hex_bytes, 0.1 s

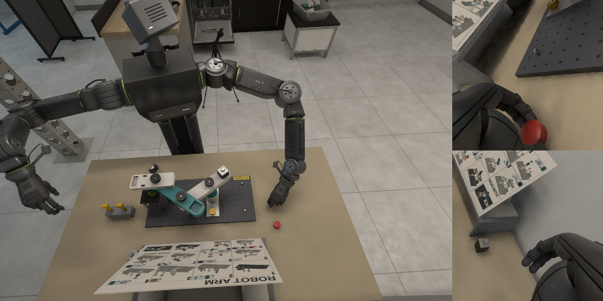R -558 612 254, -1 100 0, 55 0 -84, 50, tips 12 8 105, 20 71 105, 5 70 105, -8 34 55, -18 32 50. L 187 898 366, 0 100 0, 60 0 80, 24, tips 13 -22 104, 20 -58 105, 6 -59 105, -8 -34 55, -18 -33 49. Base. Camera 899, -2 81 59, 100 3 0

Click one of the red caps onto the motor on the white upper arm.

8008008008008008005EA800800800800800800800800800800800800800800800800800800800800800E7C8017ED7F47F88147F78008147F78008007EF80C8007F5800800800
